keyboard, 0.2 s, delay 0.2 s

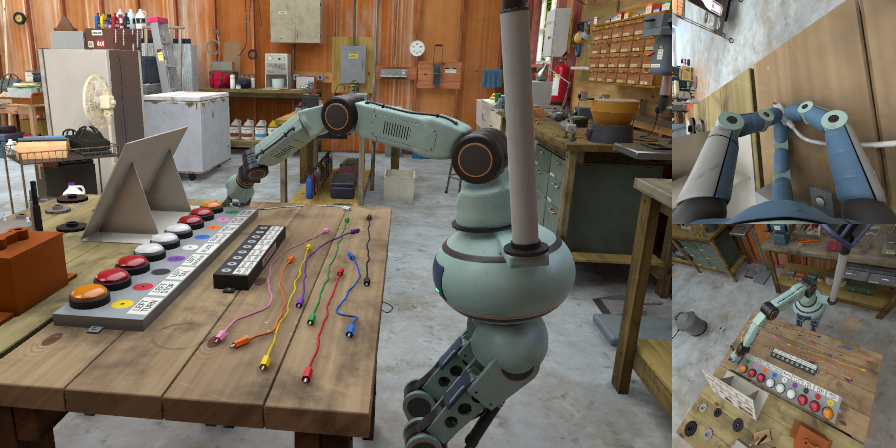R -343 452 1843, -42 65 64, 36 76 -54, 7, tips 0 -11 144, 12 2 144, -12 3 144. Base. Camera 464, 0 27 96, 100 -1 0

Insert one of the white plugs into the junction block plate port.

> f1 z2 thumb 0 5 -4 index -5 -2 -6 middle 5 -3 -6
